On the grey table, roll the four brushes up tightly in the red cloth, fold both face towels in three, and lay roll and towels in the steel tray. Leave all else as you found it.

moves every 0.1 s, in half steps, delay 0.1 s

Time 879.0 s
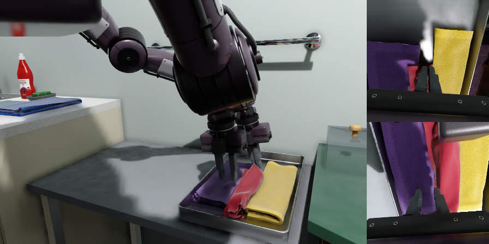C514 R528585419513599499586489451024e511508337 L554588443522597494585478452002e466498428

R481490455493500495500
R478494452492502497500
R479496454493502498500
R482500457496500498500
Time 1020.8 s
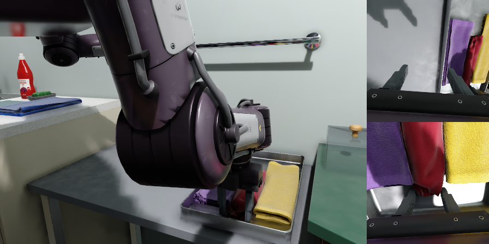C514 R528596392500600500588500453050e499521312 L500561453520598492585479452079e414494454

hold
hold
hold
hold
hold
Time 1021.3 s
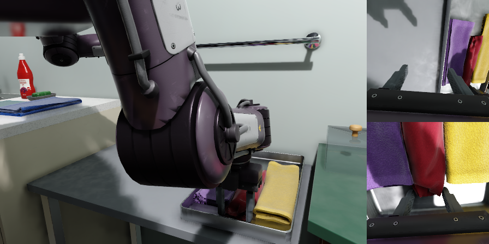C514 R528596392500600500588500453056e499521312 L500561453520598492585479452079e414494454

hold
R499498496
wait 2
R500494497
R500486497
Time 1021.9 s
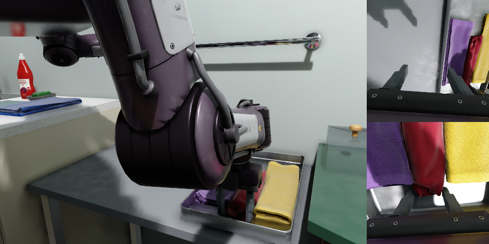C514 R528596392500600500588500453056e499521311 L500561453520598492585479452079e414494454

R499478496
R497472494
R499466493500502500500
R499466493
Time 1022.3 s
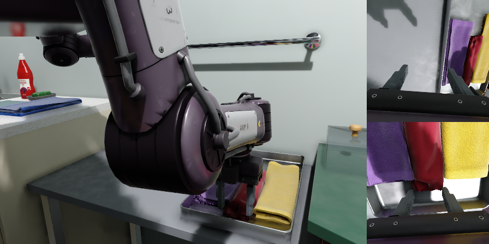C514 R528591391500600500588500452056e497521311 L500561453520598492585479452079e414494454

R499468493
R499472493500500500524
R499476490500504500500
R502480485500508500500
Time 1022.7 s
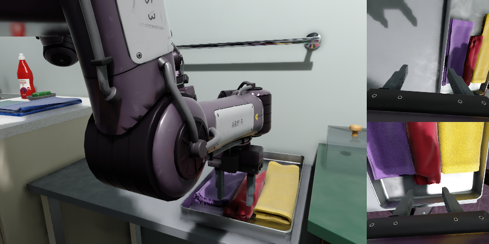C514 R528584390500600500588500452056e493522311 L500561453520598492585479452079e414494454

R505482476500508500500
R507484469500508500500
R510484464500510500500
R510484458500510500500
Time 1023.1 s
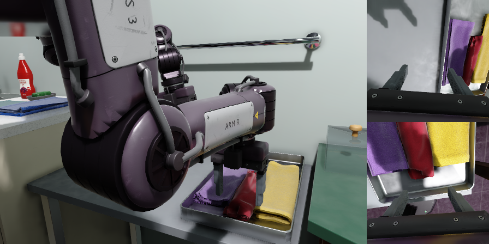C514 R529580385500600500584500446080e488522309 L500561453520598492585479452079e414494454

R513486452500508500500
R516488450500508500500
R517490447500510500500e476500492
R515492448500510500500e478500493
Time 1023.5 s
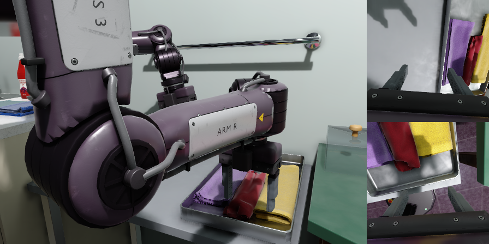C514 R532578376500600500581500441080e482523305 L500561453520598492585479452079e414494454

R510496466e487500495
R502498487e499500501
R500498497
hold
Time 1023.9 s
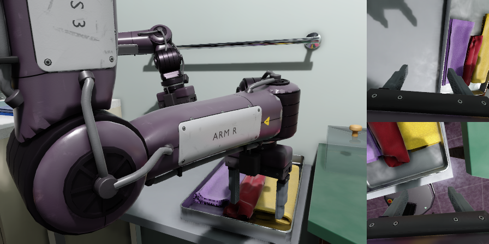C514 R534577369500600500578500438080e479523304 L500561453520598492585479452079e414494454

hold
R499490499e503490500 L500488497e503492500
R499474499e503476500 L499474496e503476500
R497460497e503462503 L500458497e504462502
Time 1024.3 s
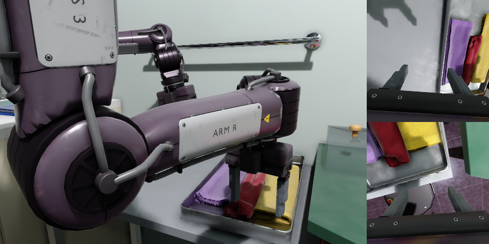C514 R534575369500600500578500438080e479522304 L501559453520598492585479452079e414493454

R499450496e498458507 L499448499e504456502
R500448497e498458507 L499448499e504458502
R500454497e501460504 L499454496e506460500
R500460497e504460502 L499458496e504460499
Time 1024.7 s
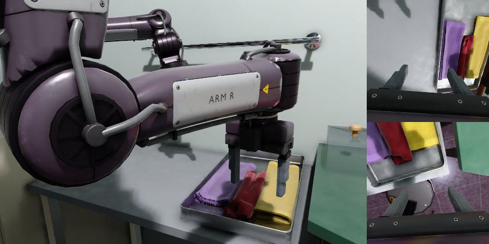C514 R534565369500600500578500438080e478513305 L500548453520598492585479452079e414484454

R500460497e506460503 L500460497e504460499
R499466499e509460498 L500466497e503462497
R499480499e513470494 L497480497e503472497
R500494497e510488496 L497494497
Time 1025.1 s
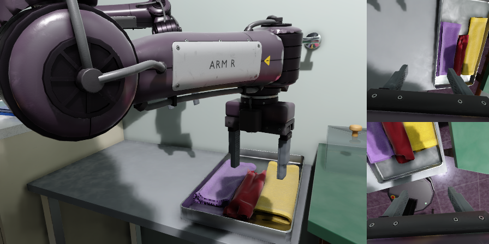C514 R534557369500600500578500438080e478504305 L501541453520598492585479452079e414475454

Re504500502
hold
hold
L500496497
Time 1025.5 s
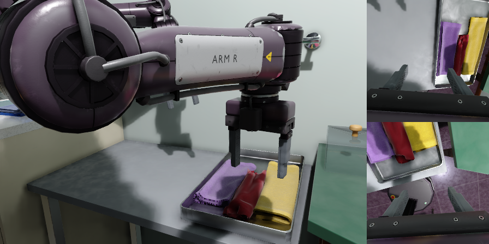C514 R534557369500600500578500438080e479503304 L500541453519598492585479452079e414474454

hold
hold
hold
hold
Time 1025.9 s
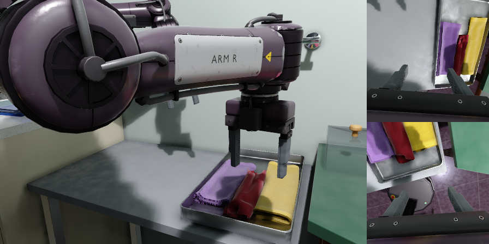C514 R534557369500600500578500438080e479503304 L500541453520598492585479452079e414474454

hold
hold
hold
hold
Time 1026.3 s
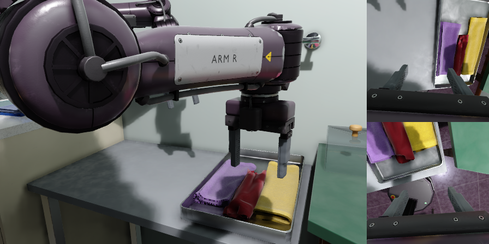C514 R534557369500600500578500438080e479503304 L501541453520598492585479452079e414474454

hold
hold
hold
hold
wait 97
done
